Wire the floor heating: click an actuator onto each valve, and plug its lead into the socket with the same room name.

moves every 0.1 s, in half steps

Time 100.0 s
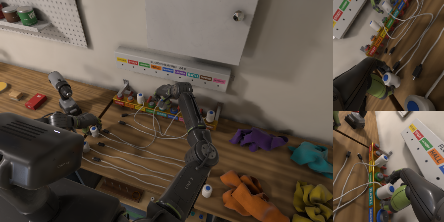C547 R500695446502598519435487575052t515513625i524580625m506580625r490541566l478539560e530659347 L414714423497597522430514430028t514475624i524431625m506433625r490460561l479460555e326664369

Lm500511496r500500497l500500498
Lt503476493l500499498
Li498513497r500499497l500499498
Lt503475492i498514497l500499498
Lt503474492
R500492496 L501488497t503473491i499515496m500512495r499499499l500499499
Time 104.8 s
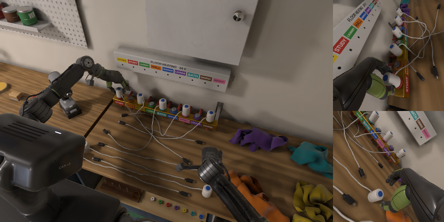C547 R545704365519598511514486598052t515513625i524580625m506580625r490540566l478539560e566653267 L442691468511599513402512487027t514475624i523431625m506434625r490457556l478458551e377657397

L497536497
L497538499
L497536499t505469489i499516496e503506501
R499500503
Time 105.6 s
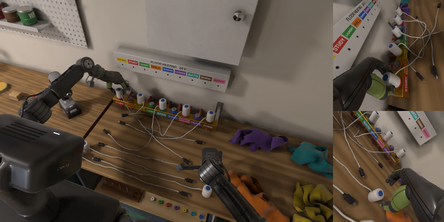C547 R545704365519598511514486598052t515513625i524580625m506580625r490540566l478539560e566653268 L442692468510599513402512486027t514474624i525431625m506434624r490457556l478458551e377657397

L497498499
L497496499
hold
hold
R497506499500502500500 Lt501484496i498508498m500507498
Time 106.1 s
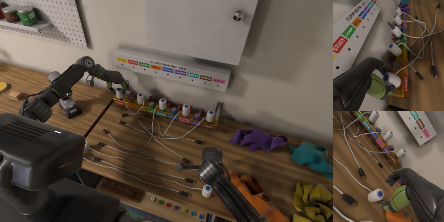C547 R545704365519598511515486598052t515513625i524580625m506580625r490540566l478539560e566653267 L442691468510599512402512487027t515474624i525431626m506434625r490457556l478458551e377656397

R499516498 Lt500501500i500501500m500501500
R499530496 Lt500502500i500498500m500498500
R499538496 Lt500504500i500496500m500496500
R497540497 Lt500509500i500490500m500489500r500501502l500501501
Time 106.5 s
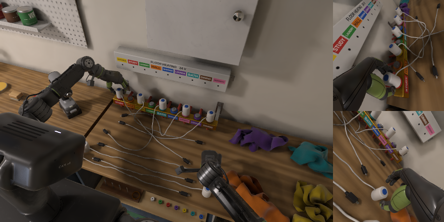C547 R545710365519598510515487598052t515513625i524580625m506580625r490540566l478539560e566654268 L442691468510599513402512487032t514477624i525429626m506432625r490457556l478458551e377656397

R497534499t500505500i500495500m500495500 Lt501511500i499489500m500488500r500503503l500500503
R497526499 Lt501507500i499494500m500492500r500501505l500501503
R499516498t500505500i500495500m500495500 Lr500501503l501502506
Rt500505500i500495500m500495500 Lr500500502
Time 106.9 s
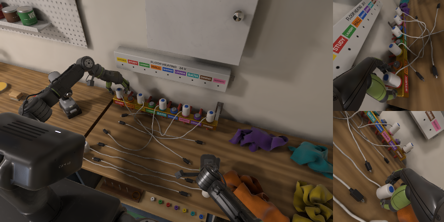C547 R545717365519598510515487598042t515518625i524575625m506575625r490540566l478539560e565656268 L442691468510599513402512487052t515487624i524420626m506421625r490459560l478460555e377656397

Rt500505500m500495500 Lr500500502l500500503
R497498499t500504500i500495500m500495500 Lt500499500r500500502l500500502
Rt500505500i500496500m500495500 Lr500500502
Rt500505500i500496500m500495500 Lr500500502
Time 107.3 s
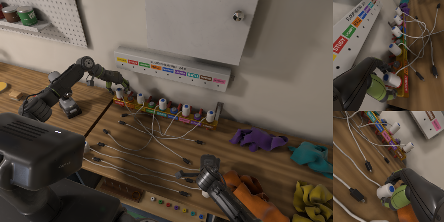C547 R545717365519598511515486598032t515523625i524570625m506569626r490540566l478539560e565656269 L442691468510599513402512487051t515486624i524420626m506421625r490459563l478461559e377656397

Rt500502500i500499500m500499500 Lr500500502
Rt501513497i499495499m500495498r500501498l501500499 Lr500500502
Rt502524492i499489497m500489495r500500497l501500497
Rt503531488i498485495m499485493 Lr500501501
Rt503530489m499485494r500500497l501500497
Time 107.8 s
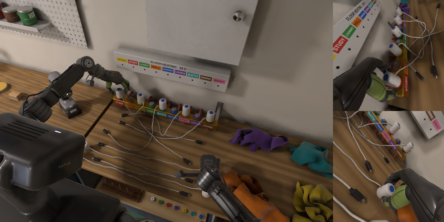C547 R545717365519598510515487598028t515525624i524569625m506568625r490540564l479540557e565656269 L442691468510599513402512487051t515486624i524420626m506421625r490459565l478461559e377656397

R497494499t503531489i498484495m499484494r500500497 L499496498
R497482499r500500497l500500498 L499486498
R497464499i498484496m500485495r500500497l500500498 L497474497
R498442505500498500500 L492458490
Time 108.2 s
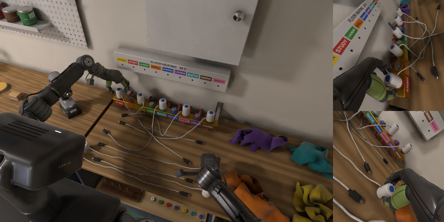C547 R545714365519598510515486598027t515525624i524568625m506567625r490540560l479540555e565655268 L442689468510599512402512487051t515486624i524420626m506421625r490460566l478461559e377655397

R497426516500494500500r500501497l500501498 L484450480
R495430538502486499500 L467452463500498500500
R492440565502478499500 L454464445500496500500
R490450587500470500500r500501498l500501498e505506577 L450482435500484500500
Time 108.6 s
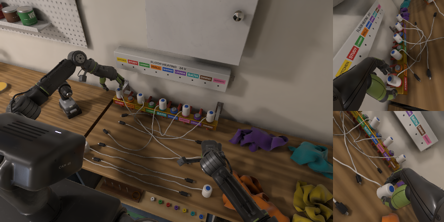C547 R545700374518598513506486599027t515525624i524568625m506567625r490541558l478541553e566655274 L436679461509599513402511485051t515486624i524420626m506421625r490460566l478461559e365654395

R489458598500466500500 L456498433500472500500e402504466
R491462602502466499500 L464512437498460501500
R493462601502466499500r500502499 L473516440500450500500
R493462601504466499500 L480518439500446500500
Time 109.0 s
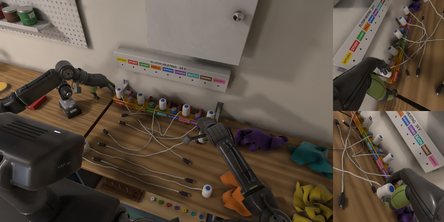C547 R543692396513598516480487597027t515525624i524568625m506567625r490542556l478541551e565655294 L427681448504599516410511457051t515486624i524420626m506421625r490460566l478461559e345655387

R494464598504468499500 L480518441500446500500
R494474594501472497500 L479518444501446502500
R497482589501478497500 L479518444503444501500
R501494578502488499500 L479518444503444501500
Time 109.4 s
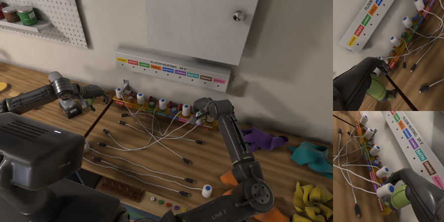C547 R541687418510598519460487591027t515525624i524568625m506567625r490543556l478541551e559655314 L423686436496598518435511425051t515486624i524420626m506421625r490460566l478461559e338655382

R503502565 L480518446501444502500
R504504545 L478518446501444502500
R504502528 L480520446501444502500e528506517
R502500512 L480520446501444502500
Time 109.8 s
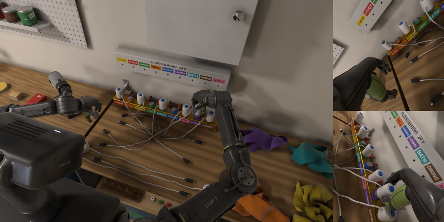C547 R542688428509598519458487590027t515525624i524568625m506567625r490543556l478541551e553656325 L418690426490598517466512407051t515486624i524420626m506421625r490460566l478461559e340657384

L478518446501444504500
L477522443501448504500
L476524441501456502500e532510516
L475528439499472503500e512486510
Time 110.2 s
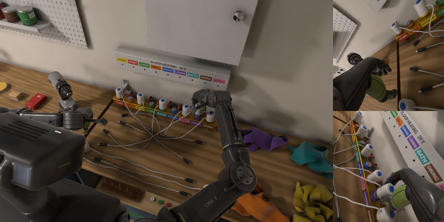C547 R542688430510598520458486590027t515525624i524568625m506567625r490543556l478541551e552656325 L412695412483598513509514401051t515486624i524420626m506421625r490460566l478461559e347660387

L473530440499484503500e500466506
L475526450e496470501
L485516465e498484501
L493508481
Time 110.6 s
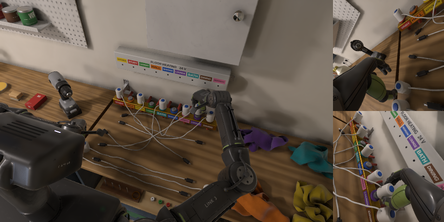C547 R542688429510598520458486590027t515525624i524568625m506567625r490543556l478541551e553656325 L408701402481598512515515402051t515486624i524420626m506421625r490460566l478461559e346654388

hold
L499498498498500501500
hold
hold
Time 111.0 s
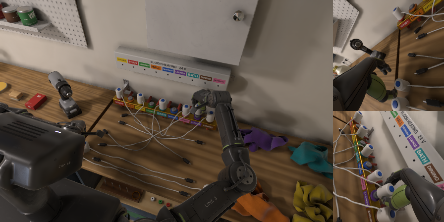C547 R542688430510598520458486590027t515525624i524568625m506567625r490543556l478541551e553656325 L408701401481598511515514402051t515486624i524420626m506421625r490460566l478461559e346654388

L499498498
hold
R501498497
L502500499
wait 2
